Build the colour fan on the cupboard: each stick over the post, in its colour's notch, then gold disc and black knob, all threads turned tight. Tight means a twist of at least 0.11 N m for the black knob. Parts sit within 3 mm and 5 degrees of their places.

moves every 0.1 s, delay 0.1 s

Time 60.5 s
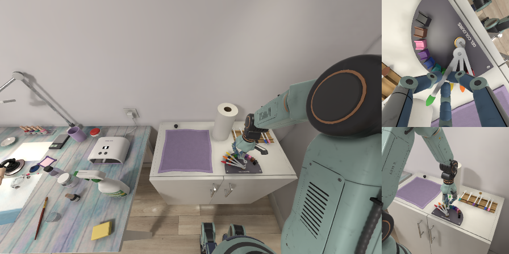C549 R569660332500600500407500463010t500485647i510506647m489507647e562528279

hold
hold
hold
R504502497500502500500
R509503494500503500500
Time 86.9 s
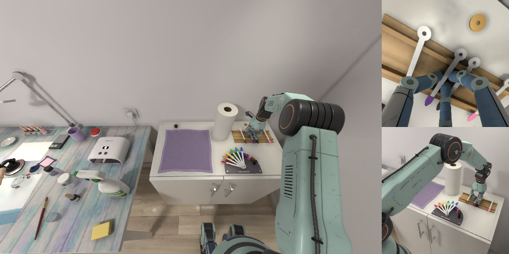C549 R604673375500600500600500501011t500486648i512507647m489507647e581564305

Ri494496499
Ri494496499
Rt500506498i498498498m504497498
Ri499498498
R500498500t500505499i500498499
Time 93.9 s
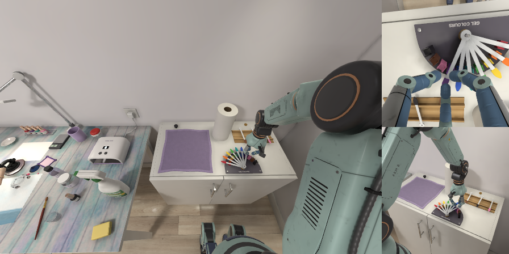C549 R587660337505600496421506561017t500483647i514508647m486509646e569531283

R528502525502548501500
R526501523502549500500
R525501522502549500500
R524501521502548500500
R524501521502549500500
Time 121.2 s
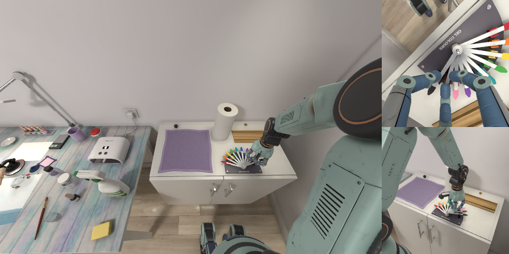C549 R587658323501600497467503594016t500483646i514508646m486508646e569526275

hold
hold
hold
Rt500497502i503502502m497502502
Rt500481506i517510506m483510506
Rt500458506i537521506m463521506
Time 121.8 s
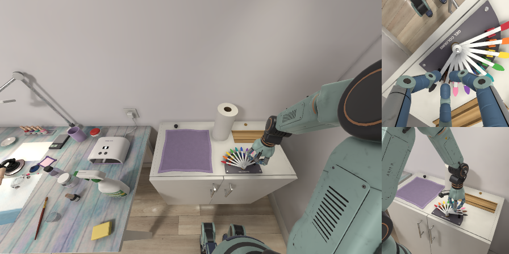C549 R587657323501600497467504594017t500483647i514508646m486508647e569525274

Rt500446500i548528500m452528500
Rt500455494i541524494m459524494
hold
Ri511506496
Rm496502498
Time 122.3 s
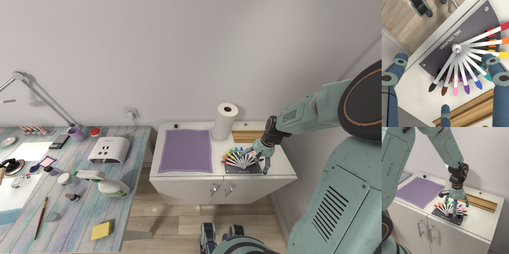C549 R587657323501600497467504594140t500421648i567539648m433539648e569525274

hold
hold
R509500505t500512500i490494500m510494500
R518500510m511494500
R529501514501503500500t500511499i491495499m510494499
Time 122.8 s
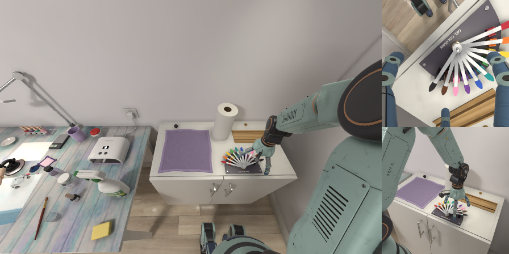C549 R589657324501600497467503594142t500421647i568539647m432539647e570525275

R536502518503506501500t500507499i491495499m509495499
R541502521504508501500t500506500i490494500m510494500
R541502523505509501500t500505500i490494500m511494500
R539502525506509501500t500505500i489494500m511494500
R538502527506510500500t500507500i490494500m511494500
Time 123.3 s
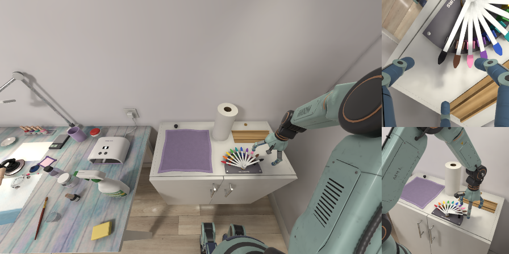C549 R608658334499600502478498597106t500436647i552530647m449530646e579531280

R535502530506510500500t500508500i490494500m511494499
R532502533506509500500t500509500i490494496m510494495
R526502538505508500500t500509500i490494492m510494491
R517502541504506500500t500509500i488493487m511493488
R505503545t500511496i489494490m510494491
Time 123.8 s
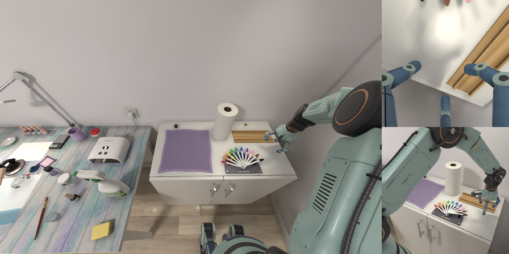C549 R626659352499599512495488599072t500448647i535520643m466520642e589542287

R494503545t500512492i490495494m509494495
R484502542t500512489i491495498m508495498
R476501540t500513490i495497499m505497499
R472502537t500510494i496498500m503498500
R470502537t500507497
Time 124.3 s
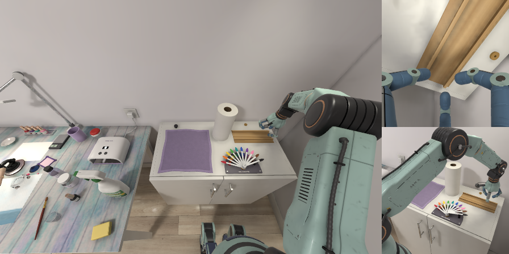C549 R622660375499599513498487599037t500467636i521512633m479512632e588556298

R469503537t500505499i499499500m501500500
R470506536t500504500
R476516530t500495501i498499499m502499499
R482524523t500502500i500500499m501500500
R489525514i501500500
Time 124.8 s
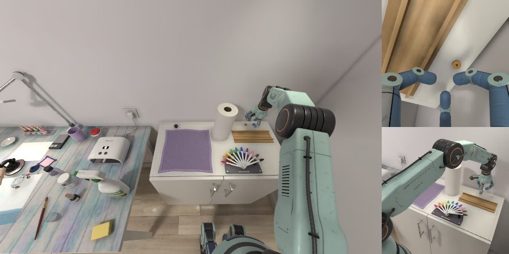C549 R606664394500599513498487599030t500475633i519511633m481511632e582571308

R495519506t500505499i501500500m499500500
R499510502
R500503500
hold
hold
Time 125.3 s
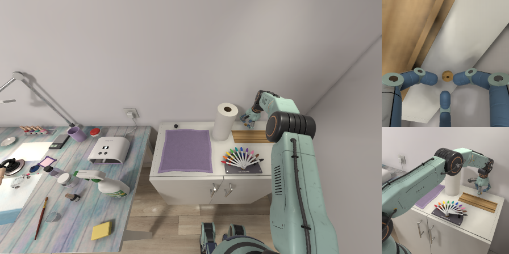C549 R603672398500599514498486599028t500478633i519511632m481511632e580580311

R500505502500501500500
R500510504
R500512504
R500510503
R500508501
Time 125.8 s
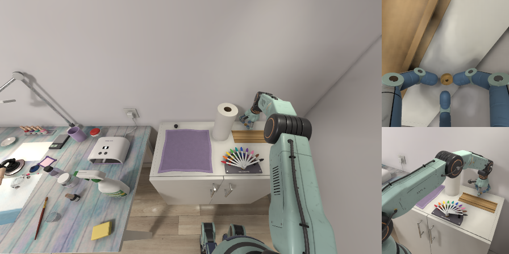C549 R603676399500599514498486599028t500478633i519511632m481511632e581584312

R500505501
R501503501
hold
R500502500
hold
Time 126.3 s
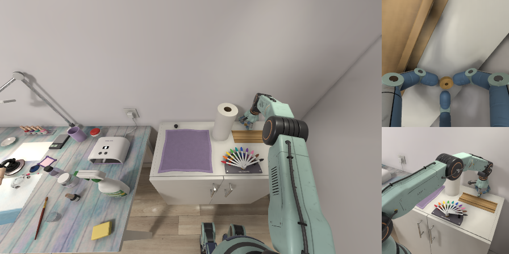C549 R603678400500599514499486599028t500479632i519511632m481511632e581587312

Rt500503501i496498500m504498500
hold
Rt500503501i496498500m504498500
Rt500503501i496498500m504498500
Ri496498500m504498500
Rt500503501i496498500m504498500
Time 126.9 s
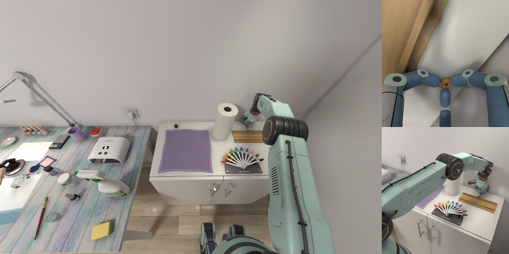C549 R603678400500599514498486599018t500483632i515509632m485508632e581586312

Rt500499500i499499499m501500499
Rt500501499i496498497m504498497
R500501500t500502498i495498496m505498496
R500496499
R500489498500499500500
R500477496500497500500t500503498i495497497m505497497
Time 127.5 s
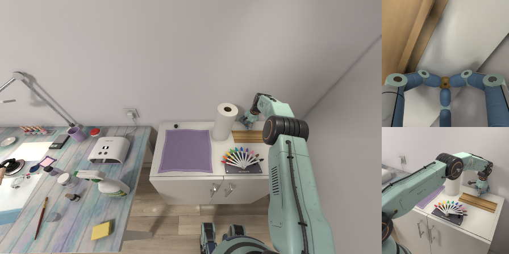C549 R603677400500599514498486599016t500484632i514508632m486508632e581586312

R499468492500493500500i494497497
R494467478500487500500t500504497i494496496m506496496
R487474461500480500500
R482484450499475500500
R480492445499472500500
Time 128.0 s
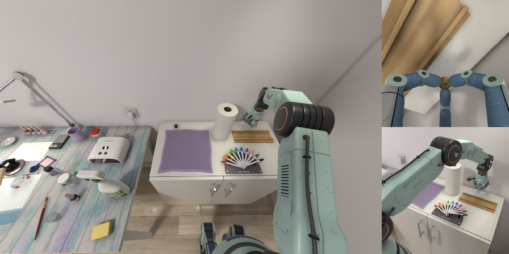C549 R600663390497599514479486597016t500484632i514508632m486508632e579564305

R480497445499470500500
R479498445499469500500
R479498444499468500500
R479498444499469500500
R479498445498470500500
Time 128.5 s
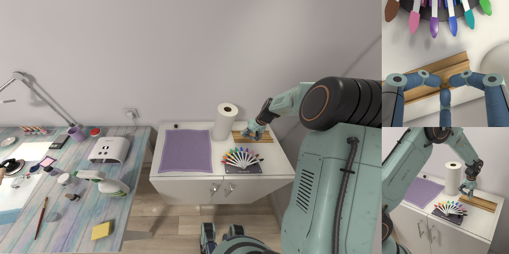C549 R589660360491599511430486570016t500484632i514507632m486508632e574540290

R480499446498472500500
R481501450499477501500
R484502458499483501500
R488503468499488500500
R491503477499493500500
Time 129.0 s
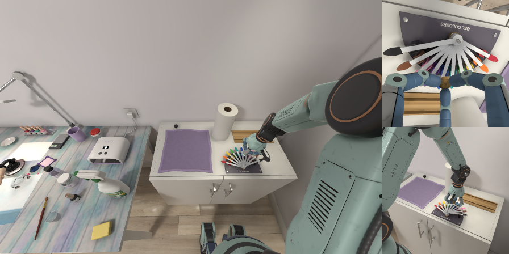C549 R579659332487599505406486531016t500484632i514507632m486508632e570528278

R494503485499496500500
R496502490
R498501493
R498501495
R499501497
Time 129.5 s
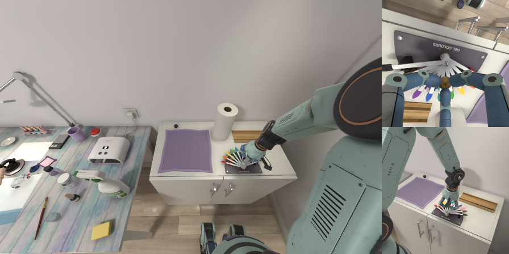C549 R575660323487599503404486524016t500484632i514507632m486508632e569525275

R499500498m505495497
hold
hold
hold
R501504493502500499500
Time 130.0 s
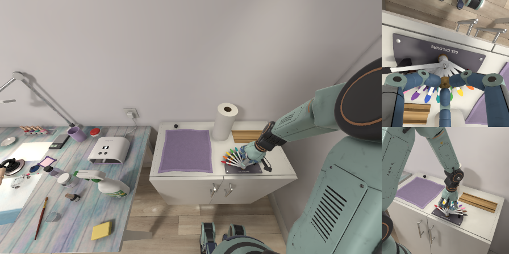C549 R575661322487599503404486524016t500483632i513507632m486507632e568525275

R502506486504500498500
R502505489
R501504494
R501503498
R500502500
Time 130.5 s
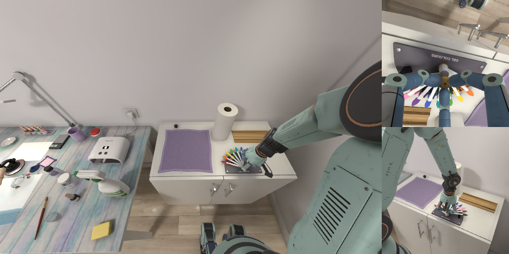C549 R576663318488599507404487524016t500483632i513507632m486507633e569524273

R500502500
hold
R500501500
R500501500
R500502500
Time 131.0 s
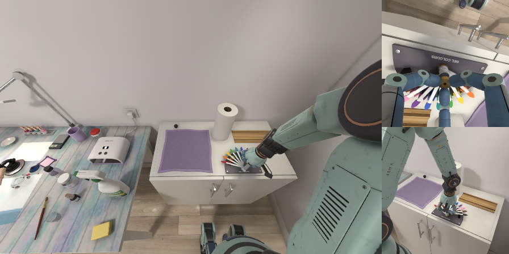C549 R576664317488599507404487524016t500483632i513507632m486506633e569525274

Rt500505497m507497496
hold
R500500500
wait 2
R500502500
R500503500
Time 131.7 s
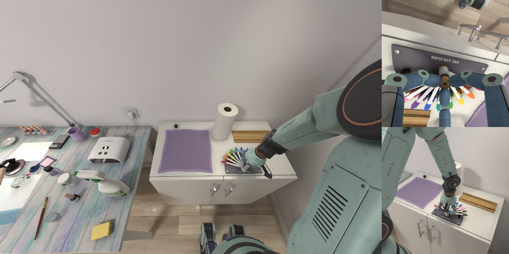C549 R576664317488599507404487524016t500484632i513507632m486507633e569525274

R500505500
R500506500
R500504500
hold
hold
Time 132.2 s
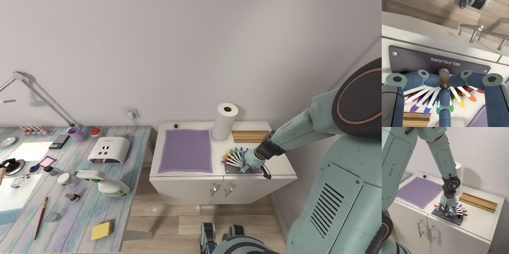C549 R576667317488599507404487524016t500484632i513507632m486507633e570526276

Rt500504498i496497498m505497497
Rt500501499i499499499m502499499
Rt500499500i501501500m499501500
Rt500496500i503502500m497502500
Rt500494500i505503500m495503500
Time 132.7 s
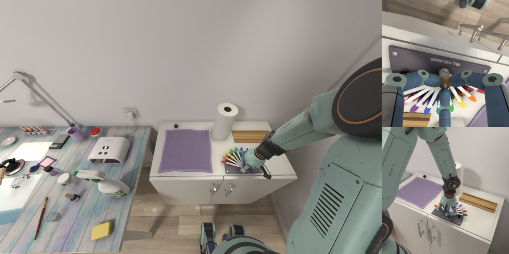C549 R576667317488599507404487524016t500483632i514508632m486507633e570526276

Rt500490501i510506500m490506500
Rm492505500
Rm495504500
hold
hold
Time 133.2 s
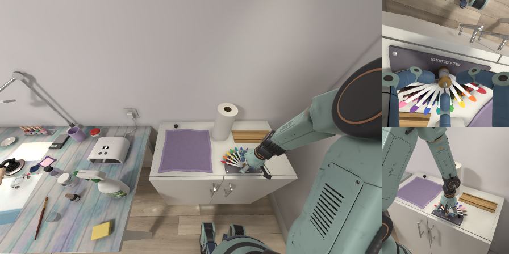C549 R576667317488599507404487524039t500472633i524514632m476514633e570526276

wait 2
R500499500
R500492500
R498484501
R489479507500498499500
R478478516501495499500
R466487526501493499500
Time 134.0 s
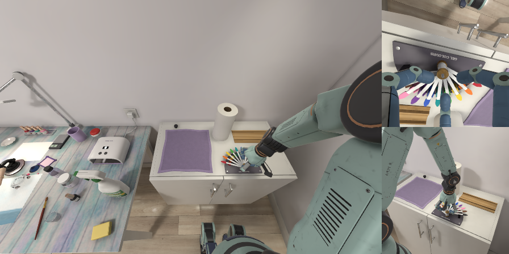C549 R574661319489599507403488523040t500472633i524514632m476514633e567523272

R456497532500491498500
R452502535501490498500
R452502535502489498500
R453502535502488498500
R453502535502488498500
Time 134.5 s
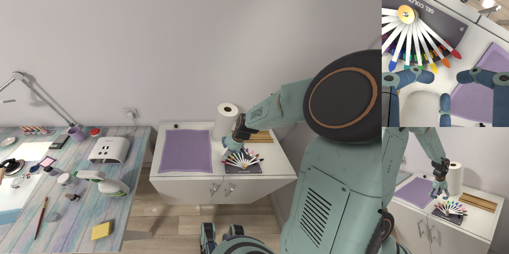C549 R551658336492599507400492505040t500472633i524514632m476514633e557526278

R453503535502488498500
R452503534503487498500
R453502534503487498500
R453502534503487498500
R452502535503487498500
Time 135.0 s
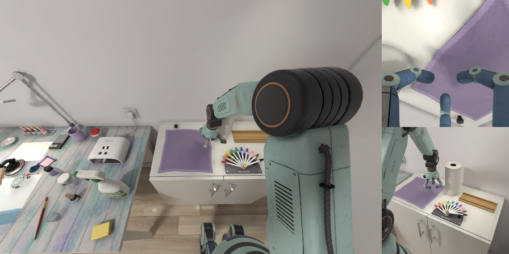C549 R525659354495600509402497481040t500472633i524514632m476514633e545536288

R454502535503488499500
R454502534503488499500
R453503534503489499500
R453503534503490499500
R456505533503491499500
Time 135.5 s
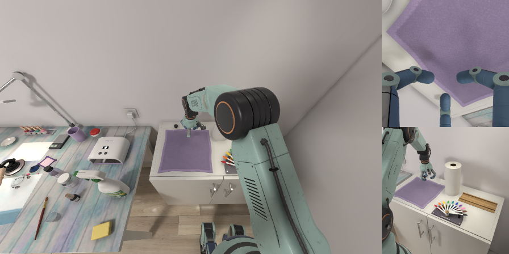C549 R499660374496599512409501459040t500472633i524514632m476514633e531552298

R462510529503493500500
R468515524502495500500
R479514517
R487511510
R494505505
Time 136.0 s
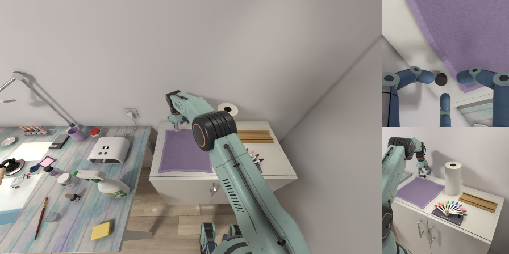C549 R480666387496599514414504448040t500472633i524514632m476514633e520576305

hold
hold
hold
hold
R499505504501500501500
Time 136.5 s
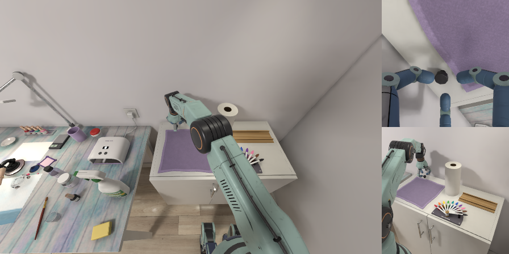C549 R478668389496599515414504449040t500472633i524514632m476514633e519579306

R497510508502500501500
R496514509503500501500
R497516508
R498514505
R499510503501500500500
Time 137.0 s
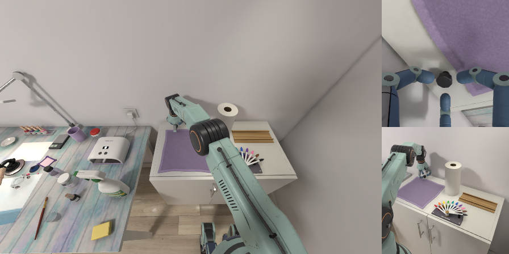C549 R477673392495598518414505449040t500472633i524514632m476514633e518586307

hold
R500502500
R500500500i500500501
hold
Rt500506500i496498501m504498500
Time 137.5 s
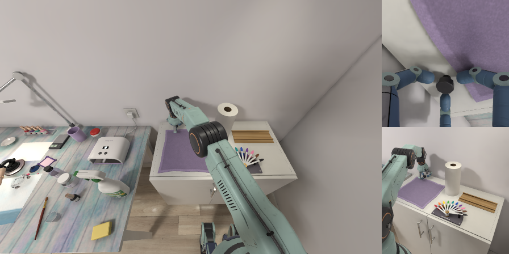C549 R476676393495598518414505449039t500472633i524514632m476514633e518589307

hold
Ri495498500m504498500
Rt500503500i495497500m504497500
Ri495497500m504497500
Rt500503500i495497500m504497500
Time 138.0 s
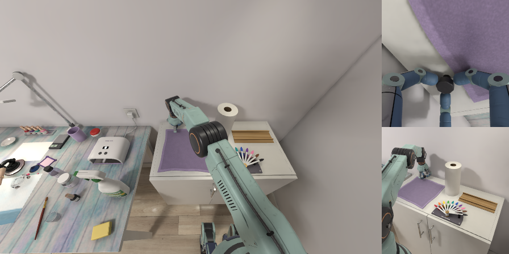C549 R476676393495598518414505449027t500479633i519511633m481511633e518589307

Rt500499500i500500499m502499500
Rt500502498i495497497m505498497
Rt500506496i490494494m509495494
Rt500508496i489494493m510494493
R500499500t500506497i491495495m508496495
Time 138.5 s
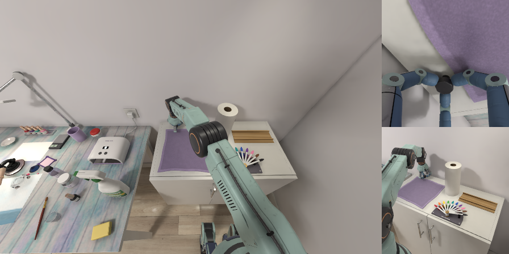C549 R476676393495598518414505449022t500480632i516509632m484509632e518589307

R500494499m508496496
R502487497500501500500
R507477492500504500500
R515470485500509500500
R530476475500515500500
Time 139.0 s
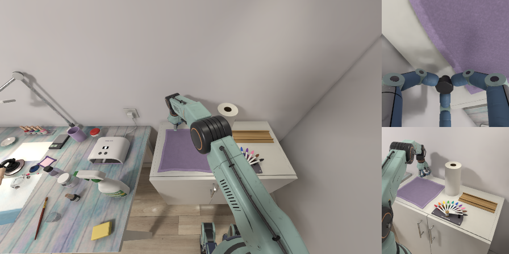C549 R478669391495598519412505453022t500480632i516509633m484509632e519581306

R544487467500521500500
R551494464499526500500t500507497i490494494m509495495
R552496464499529500500t500507496i489494493m511494494
R552496463499531500500t500508496
R551496464499533500500
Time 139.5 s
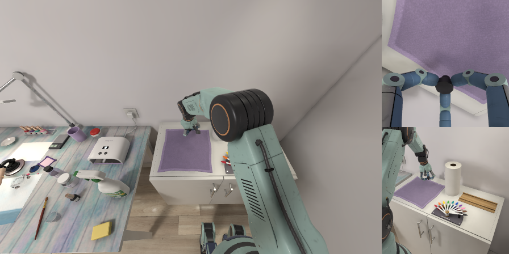C549 R503662373503598520400504496022t500480632i516509632m484509632e530551297

R552497464499535499500i489493493
R552497464499536499500
R552496464499536500500
R553496464499536500500
R554496464499536500500
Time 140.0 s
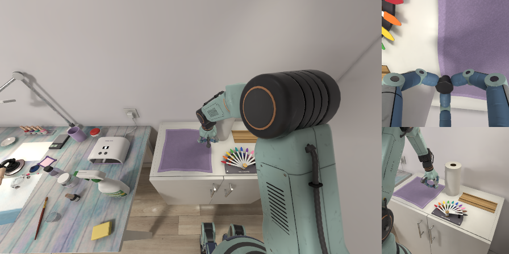C549 R532660353514598513419504558022t500480632i516509633m484509632e541536288

R553496464498535500500
R553496464498532499500
R552497464499529499500
R549499466499525499500
R546500469499522500500
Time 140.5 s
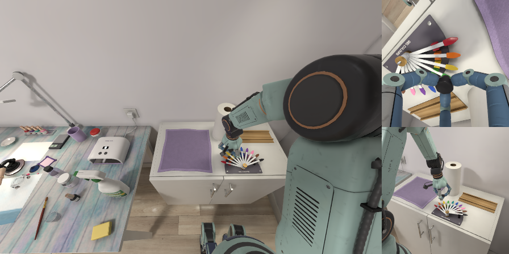C549 R561658333519598502466504594022t500480632i516509633m484509632e553527279

R536502476500515500500
R526503483500509499500t500506497i490495494m509495495
R517502489499506499500i491496495m508495495
R512502492t500505497i492496495m507496495
R508502495
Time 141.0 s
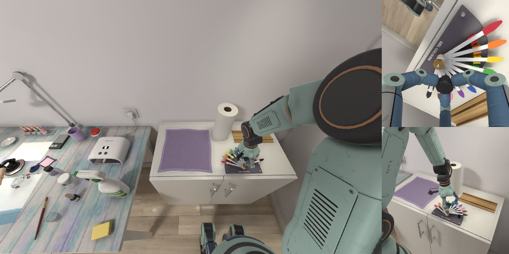C549 R577659322519598498488505599022t500480632i516509633m484509632e560525275

R505501497
R503500498
R502500499
hold
hold
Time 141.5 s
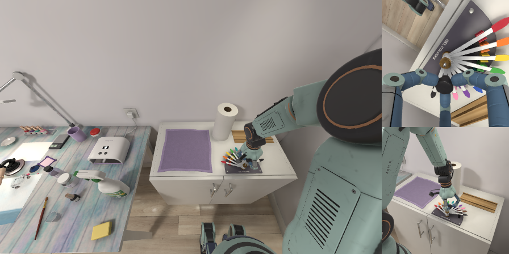C549 R579659321519598497488505599022t500480632i516509633m484509632e562524275

hold
R496504494500500504500
R492507490500500508500
R494506492500500506500
R496504496
R498503498
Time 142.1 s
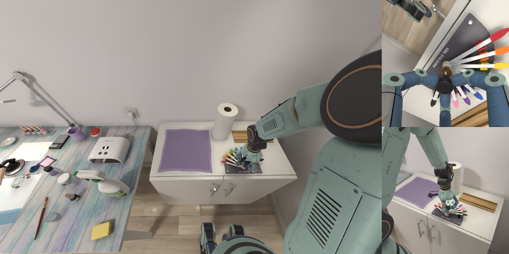C549 R576661318512599497488504599022t500480632i516509633m484509632e562524275

hold
R500501500
R500501500
R500502500
hold
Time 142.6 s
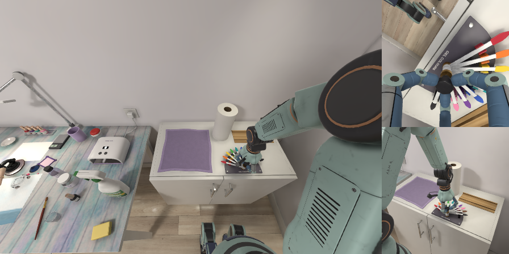C549 R576662318512599497487504599022t500480632i516509633m484509632e562525275

R500501501
R500501501500499501500
R500501500500493502500
R501501500500486503500
R501501500500483504500
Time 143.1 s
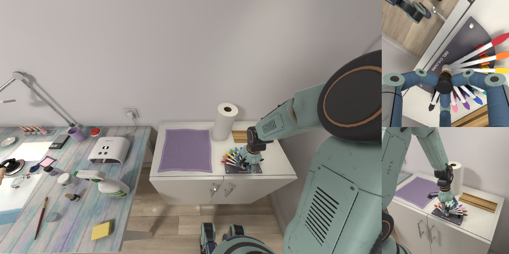C549 R576663318510599498483504598022t500480632i516509633m484509632e563525276

R500501499500483504500
R500500500500483504500t500506497i491494494m508495496
R501500500500482504500
R501501500500482503500t500507496i491491493m511496495
R501501500500484503500t500508496i490490492m512497494
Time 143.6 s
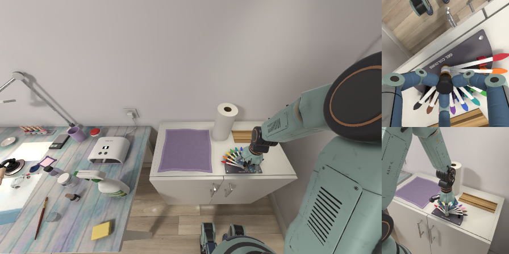C549 R576663318503600500452502588022t500480632i515511633m483507632e565525275

R501501500500490502500
R500501500500496501500i491489492m512499495
hold
Ri492487492m512500495
R500500500500504500500
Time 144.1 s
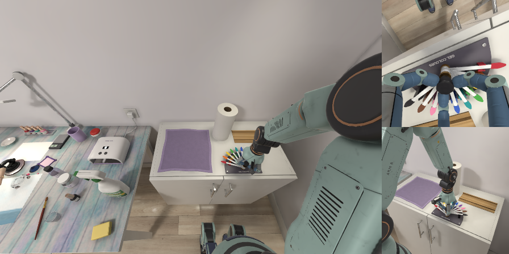C549 R576663318500600500439500580021t500481632i514512633m483506631e565525275

R500501500500523500500
R501501500500544501500
R501501499500554501500
R500501499500556500500t500507496m509498496
R499501499500558500500
